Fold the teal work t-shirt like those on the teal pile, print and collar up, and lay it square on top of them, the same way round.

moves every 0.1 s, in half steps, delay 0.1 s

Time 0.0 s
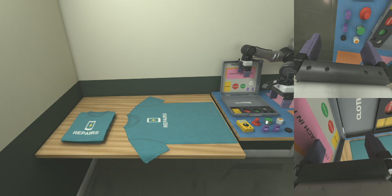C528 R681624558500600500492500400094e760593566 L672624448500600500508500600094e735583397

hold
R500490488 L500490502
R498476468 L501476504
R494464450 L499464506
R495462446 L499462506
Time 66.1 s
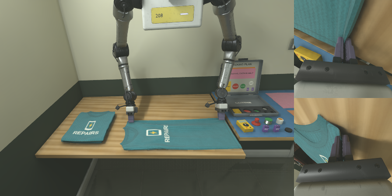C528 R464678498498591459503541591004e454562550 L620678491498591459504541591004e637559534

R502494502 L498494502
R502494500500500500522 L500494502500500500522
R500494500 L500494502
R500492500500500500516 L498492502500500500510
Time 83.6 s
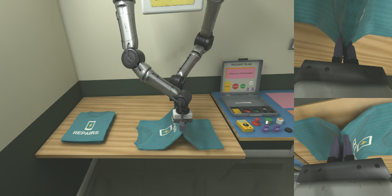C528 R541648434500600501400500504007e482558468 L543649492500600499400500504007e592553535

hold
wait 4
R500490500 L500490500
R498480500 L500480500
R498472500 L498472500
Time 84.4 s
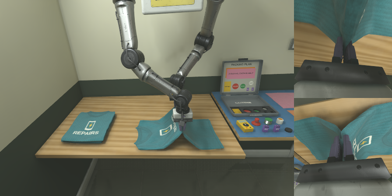C528 R541647434500600500400500503007e481558468 L543647492500600499400500504007e592553536

R496470501 L498470500
R500466498 L498466500
R498464498 L498464500
R498460500 L496460501
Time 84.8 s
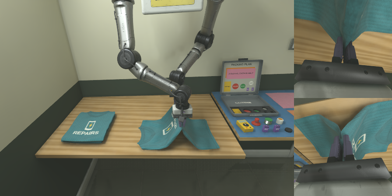C528 R540640434500600500400500504007e476558469 L543641492500600499400500504007e594551539

R496458501 L498458500
R496458501500502500500 L498456502
R498454500 L498454500
R498452498 L496452499502500500500
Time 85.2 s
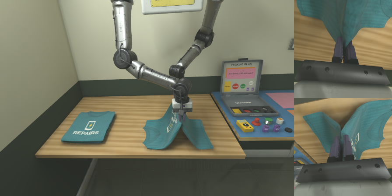C528 R540632434500600500400500504007e471558469 L542632493500600499400500504007e595549543

R498450498 L496450499
R498450498 L498448498
R496450501 L498448500
R498448500 L496450503e505490513
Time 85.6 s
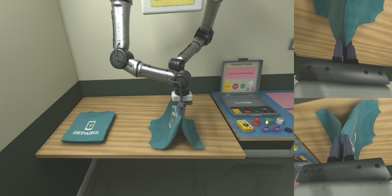C528 R539621434500600500400500504007e467557468 L541621492500600500400500504007e595546547

R496448499 L496448501
R496450499 L498450500
R496450501 L496450499
R498450500 L496452499
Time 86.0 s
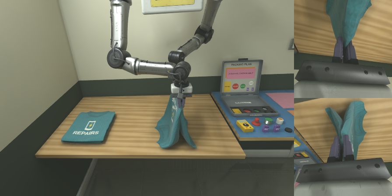C528 R538611434500600500400500504007e464557467 L541611493500600500400500504007e595544550

R498452498 L496452501
R498456500e498500498 L498454500500502498500
R498458500 L498456500
R498460500 L498460500
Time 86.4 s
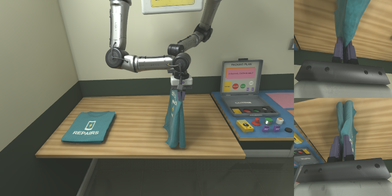C528 R538601434500600500400500504007e462556466 L540601492500600500400500504007e594542552

R498462498498500500500 L498462500
R498466498 L498466500
R498468500 L498468500
R498472500 L498472500
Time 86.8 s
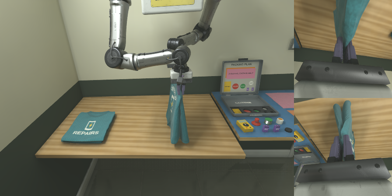C528 R537593434500600499400500504007e462556465 L540593493500600500400500504007e593540554

R500476500 L498476498
R500486500 L498486500
R500494500
hold
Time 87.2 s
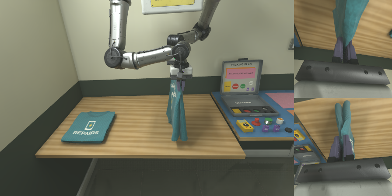C528 R537589434500600499400500504007e461555464 L539589493500600500400500504007e592540555

hold
hold
L500498500
hold
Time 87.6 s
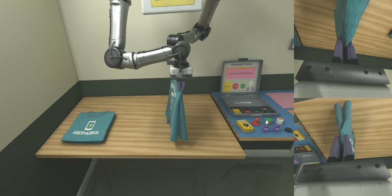C528 R537589434500600499400500504007e461555463 L539589493500600500400500504007e592540555

hold
hold
hold
hold
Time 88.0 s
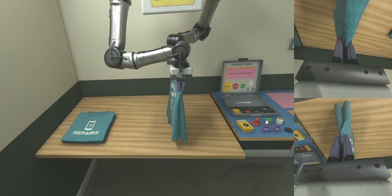C528 R537589434500600499400500504007e461555464 L539589493500600500400500504007e592539555

hold
hold
hold
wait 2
Le521514482
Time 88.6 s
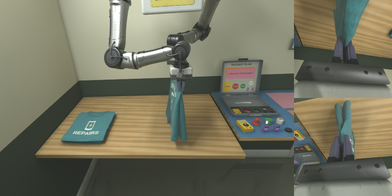C528 R537589434500600499400500504007e461555464 L539589493500600500400500504007e592539555

Le548534456
Le564546434
Le566546423
L500500500e561542416
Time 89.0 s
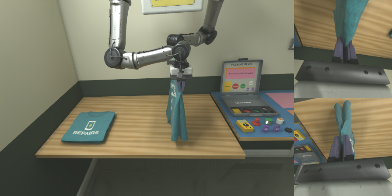C528 R537589434500600499400500504007e461555464 L539589493501600500400501504007e600545548

Le554538414
Le547534411
Le542530408
Le536524407
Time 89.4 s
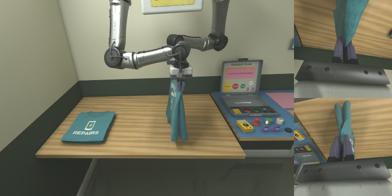C528 R537589434500600499400500504007e461555464 L539589493501600500400501504007e611553530

Le530520406
Le526516405
Le519514404
Le513510403
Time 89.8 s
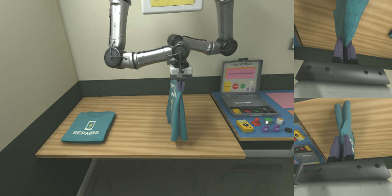C528 R537589434500600499400500504007e461555464 L539589493501600499400501504007e618557511

Le509506404
Le505500403
Le499496402
Le493494404
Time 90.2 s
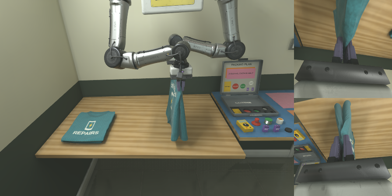C528 R537589434500600499400500504007e461555464 L539589493500600499400500504007e619558491

Le487490405
Le482486404
Le477482405
Le473478406
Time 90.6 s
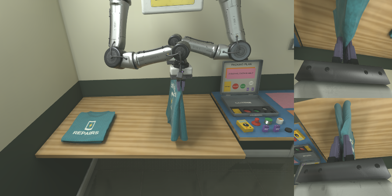C528 R537589434500600499400500504007e461555464 L539589493500600499400500504007e617556472

Le467474409
R497498496 L497500496e466474421
R492500489 L494500491e472480442
R487500484500502500500 L489500486502502500500e481486465
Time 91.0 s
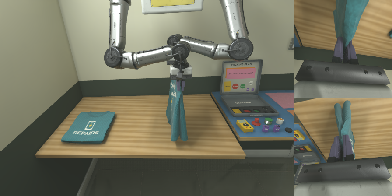C528 R537589434500600499400500504007e461555463 L539589492500600500400500504007e610552454

R482500481 L486498480e487492478
R479498478500502500500 L483498477500502500500
R476498474500502500500 L481498475500504500500
R476498472500504500500 L480500473
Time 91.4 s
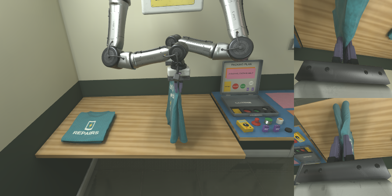C528 R533589429500600499400500506007e459554462 L536589488500600500400500505007e607549448

R474498471 L480500469500502500500
R471498467500504500500 L479498466500502500500
R469498466 L474496464500504500500
R468498464500504500500e482492493 L472496465500504500500e481486475
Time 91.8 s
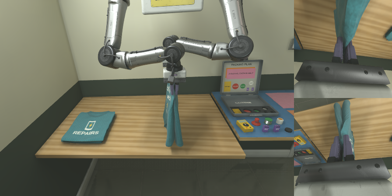C528 R527589423500600500400500508007e455552460 L532589482500600500400500507007e605548445

R465496460e482492493 L472498463500504500500
R463496460500504500500 L473496459500504500500
R463496459500504500500 L471496459500504500500
R463496459500504500500 L469494457500504500500
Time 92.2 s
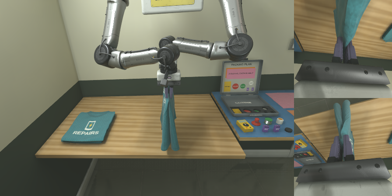C528 R520588415500600500401500510007e451550458 L526588474501600500401501510007e601546440

R461494457500504500500 L468496455500504500500
R460492455500506500500 L468494453500506500500
R458492453500506500500 L468494453e478480474
R456494454 L468492451500504500500
